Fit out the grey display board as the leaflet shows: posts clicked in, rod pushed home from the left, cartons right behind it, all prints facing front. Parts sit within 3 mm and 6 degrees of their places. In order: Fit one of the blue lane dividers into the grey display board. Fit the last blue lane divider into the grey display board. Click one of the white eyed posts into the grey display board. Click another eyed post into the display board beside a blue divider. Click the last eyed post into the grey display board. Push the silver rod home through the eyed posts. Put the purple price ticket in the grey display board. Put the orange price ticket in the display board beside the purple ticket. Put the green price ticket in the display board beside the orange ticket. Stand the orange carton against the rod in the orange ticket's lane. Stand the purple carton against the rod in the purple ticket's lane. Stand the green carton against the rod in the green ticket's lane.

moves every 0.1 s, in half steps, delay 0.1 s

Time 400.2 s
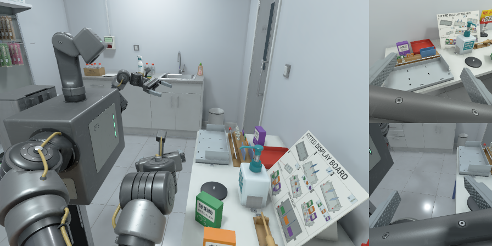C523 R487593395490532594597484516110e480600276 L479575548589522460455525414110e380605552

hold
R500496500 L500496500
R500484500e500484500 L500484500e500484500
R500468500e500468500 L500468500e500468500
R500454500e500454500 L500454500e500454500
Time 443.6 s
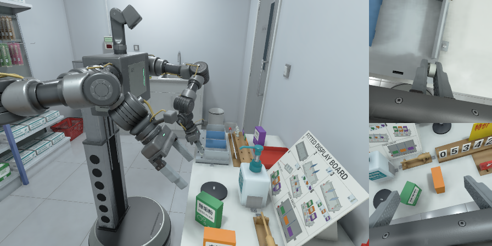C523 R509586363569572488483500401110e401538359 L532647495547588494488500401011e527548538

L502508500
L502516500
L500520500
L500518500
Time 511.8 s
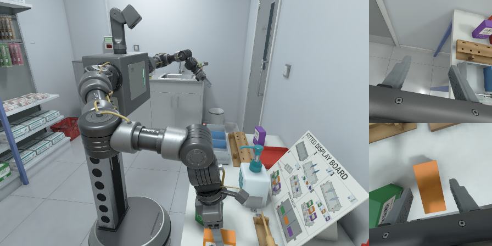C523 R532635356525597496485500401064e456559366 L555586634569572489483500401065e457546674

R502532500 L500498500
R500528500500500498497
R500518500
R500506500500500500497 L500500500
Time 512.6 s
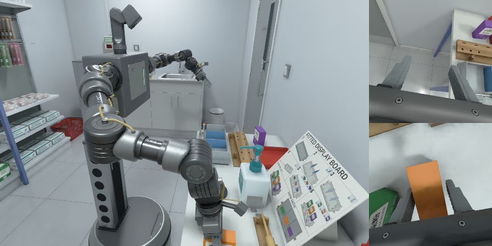C523 R533643356526597496485500401052e457563367 L555586634569572489483500401065e457546674

hold
R500500500500500500497
hold
R500500500500500500497
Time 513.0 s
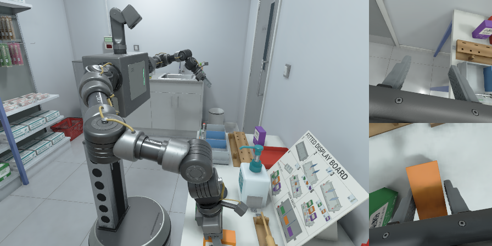C523 R533643356526597496485500401046e457563367 L555586634569572489483500401065e457546674

hold
R500500500500500500497
hold
R500500500500500500497
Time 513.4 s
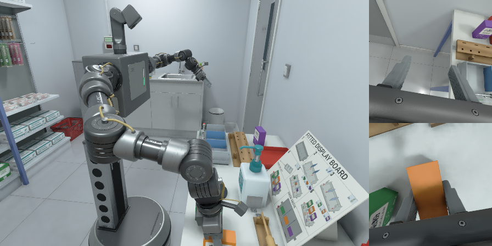C523 R533643356526597496485500401040e457563367 L555586634569572489483500401065e457546674

hold
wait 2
R500484500500500500497
R500464500
R500436500
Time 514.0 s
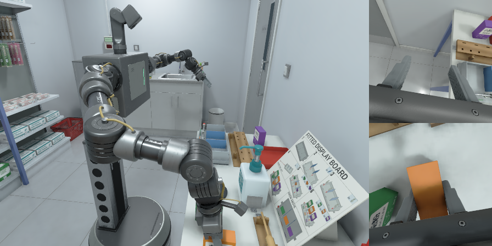C523 R533643356526597496485500401039e457563367 L555586634569572489483500401065e457546674

R498416504
R495400520502500498500e489450487
R491398538506500498500e485440487
R490402553510500497500e483436487
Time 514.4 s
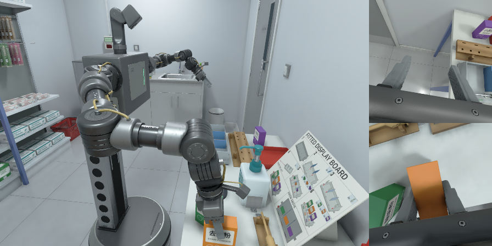C523 R533627357526596497485501401039e455556365 L555586634569572489483500401065e457546674

R490404565514500497500e483436489
R489414577514500497500e482440493
R490424584514500497500e484444495
R493444578514500497500e492458499
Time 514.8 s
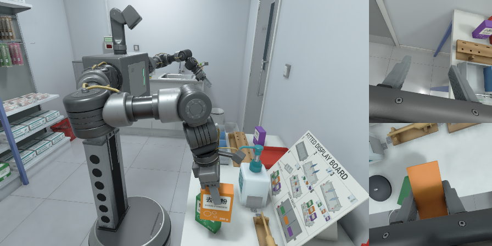C523 R531608370528596504485509402039e451543363 L555586634569572489483500401065e457546674

R496462564512502499500e494468500
R497476552508510501500e500474502
R497482546506516500500e504476504
R499484546508522503500e508480505
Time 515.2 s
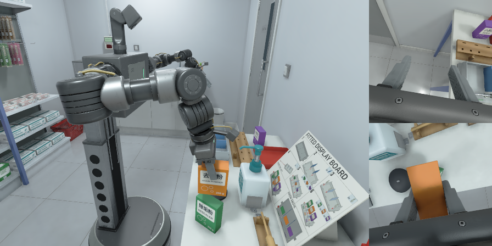C523 R529600382530595511484516403039e450536363 L555586634569572489483500401065e457546674

R499486548508526505500e512474507
R498490554508532505500e517466511
R498492562506534506500e525462516
R498494566506536506500e533462520
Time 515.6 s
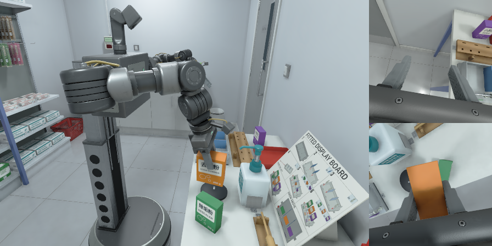C523 R529597393529595510464521409039e453530364 L555586634569572489483500401065e457546674

R497498568505538508500e540466525
R497504570505538508500e546466529
R497508572503538508500e554466536
R495510572501538508500e557470540
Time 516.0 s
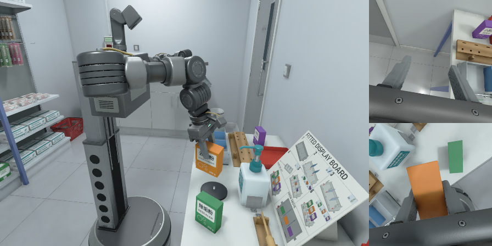C523 R529597405527596506443521420039e461523369 L555586634569572489483500401065e457546674

R495512570501536508500e561478544
R496510556499528508500e551478541
R497508544500524506500e542474539
R495508544500524506500e541476541
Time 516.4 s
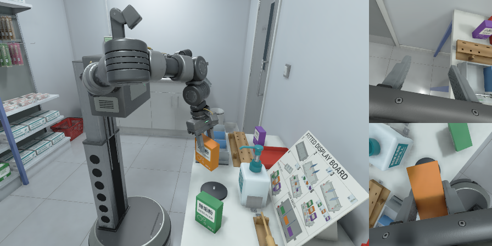C523 R528600421522598500423517439039e473518378 L555586634569572489483500401065e457546674

R495510548498526506500e547484545
R495512546498522506500e545492543
R497510538498516504500
R499504522500508502500
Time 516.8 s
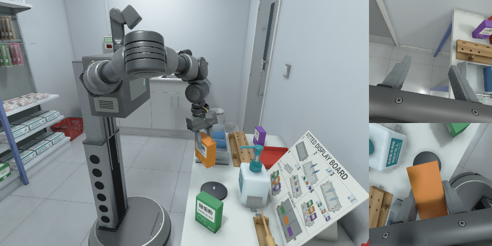C523 R527602429518598496414514452039e482514387 L555586634569572489483500401065e457546674

R497500508
hold
hold
B500500501
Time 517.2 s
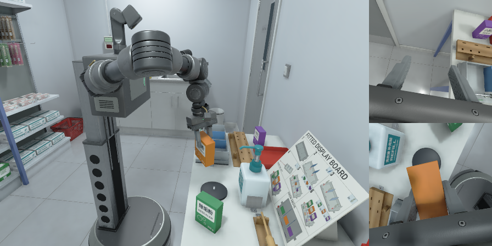C523 R527603433516599495411512456039e484514389 L555586634569572489483500401065e457546674

B502500508
B505500521
R502498502 L498500502 B510500536
L500502504 B513501548
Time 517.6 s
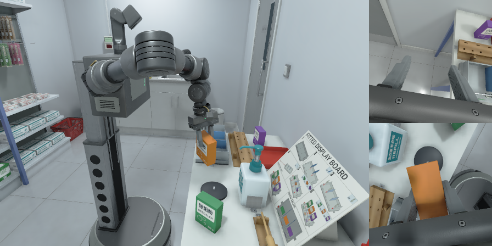C523 R530603436517599495412513454039e489514391 L553586638569572491486501401065e453546675

R503498504 B516501557
L501502504 B518501563
R500498502 L498500502 B519501569
B519501572
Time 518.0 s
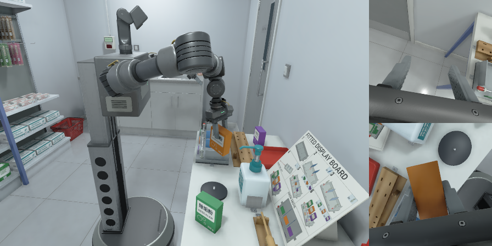C523 R549603457517599498421512439039e516514405 L537586660570572502503500400065e432546679

B519501573
L497500501 B518501568
B516501561
B513501551
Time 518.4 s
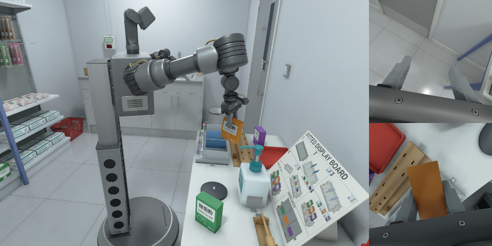C523 R566603482517599501434512426039e545514428 L516586680568572515521500402065e407546679

B509500538
L499496497 B505500523
R497496493 L500496496
L503498495
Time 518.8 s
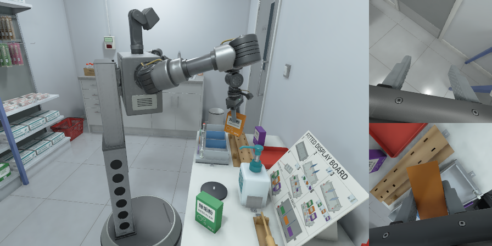C523 R575603502517599503444512418039e559514443 L499586691565572524534500406065e393546677

hold
hold
R499498502500502500500 L499500502
hold
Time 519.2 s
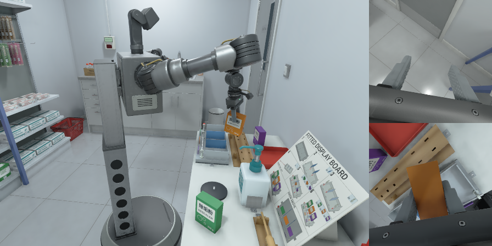C523 R575603502517599504445512418039e559514443 L499586691565572524535500406065e393546677

hold
hold
hold
R500498500500506500500
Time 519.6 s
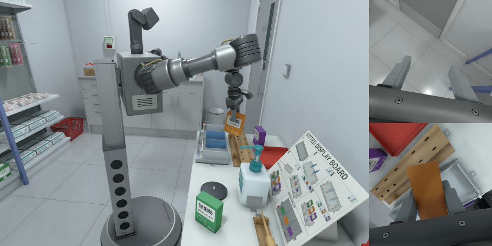C523 R575603503517599503444512418039e560514444 L498586692565572525535500406065e393546677

R499498502498510499500e498486513
R494498506498516499500e497474527
R490498508496520499500e499476533
R487500513496522499500e503488536
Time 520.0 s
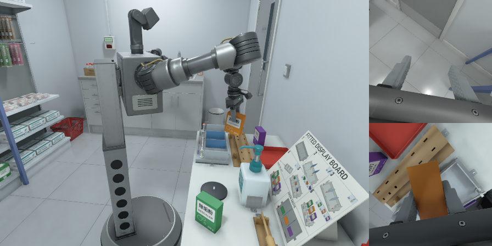C523 R575603503517598502440512421039e559512446 L498586692565572525535500406065e393546677

R486500517496522499500e505494539
R481500521497522501500e502492547
R478500526497524501500e498482557
R470502533496526499500e495476569
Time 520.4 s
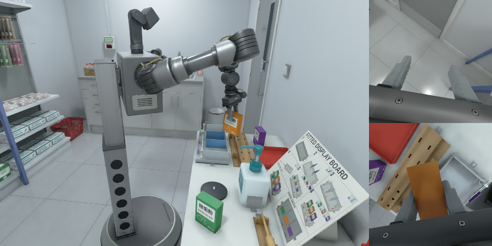C523 R571603507517598496427510432039e560510455 L498586692565572525535500406065e393546677

R466502540494528501500e495482576
R460504548494532501500e496492582
R455506556494536501500e495498590
R451508559494538501500e485490598
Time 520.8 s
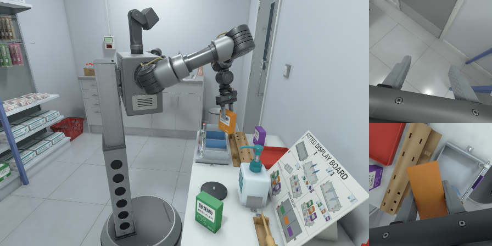C523 R565604515515598489415507448039e559506470 L498586692565572525535500406065e393546677

R448510559493538503500e480492598
R452512557493536503500e482504587
R453516555496536502500e486520578
R459522547496534502500e491526564
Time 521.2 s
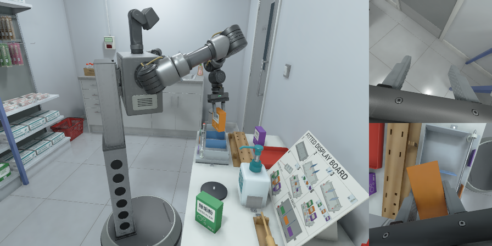C523 R556606525511598482405505469039e556506489 L498586692565572525535500406065e393546677

R464526539495534504500e493532553
R472532532497534505500e497538544
R476538525498534503500e501542534
R484536516498526503500
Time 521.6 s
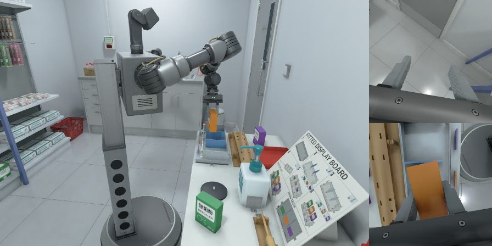C523 R547613536502597476400501497039e555512501 L498586692565572525535500406065e393546677

R493534507499520502500
R497538501499510502500
R498548499
R500548500500500500500
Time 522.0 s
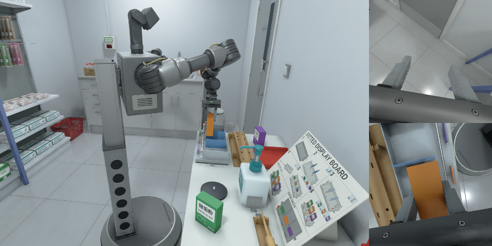C523 R545621538497597475401500512039e556520504 L498586692565572525535500406065e393546677

R500540500
R500522500
R500506500
hold
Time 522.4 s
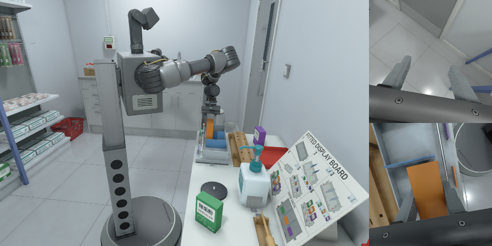C523 R545629538497597474401500512039e557527506 L498586692565572525535500406065e393546677

R498498499
R500500500
R501510503497500501500
R498520506
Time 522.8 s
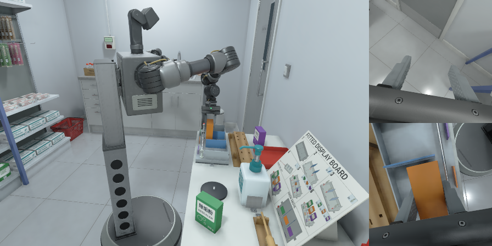C523 R545629538497597475401500512039e557527506 L498586692565572525535500406065e393546677

R498524506497500501500
R498522506498500499500
R498520503
R500518500
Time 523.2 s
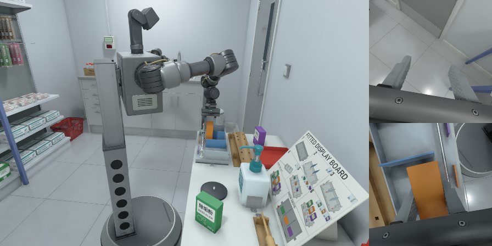C523 R545634539497596473401500512039e556531509 L498586692565572525535500406065e393546677

R501510498
R498504499500500500520
hold
hold
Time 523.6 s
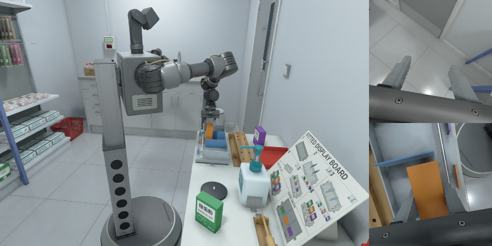C523 R545636539497596473401500512039e556533510 L498586692565572525535500406065e393546677

hold
R501500498
hold
hold
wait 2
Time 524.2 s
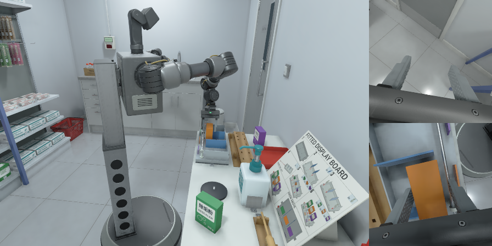C523 R545637539497596472401500512059e556533510 L498586692565572525535500406065e393546677

R500498500500500500497
hold
hold
R500500500500500500497
hold
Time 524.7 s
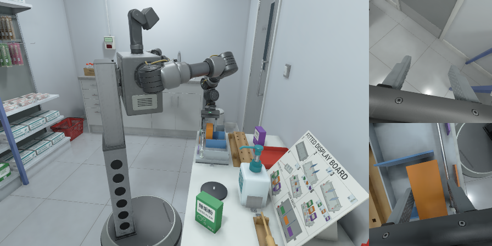C523 R545636539497596472401500512053e556533510 L498586692565572525535500406065e393546677

R500500500500500500497
hold
R500500500500500500497
hold
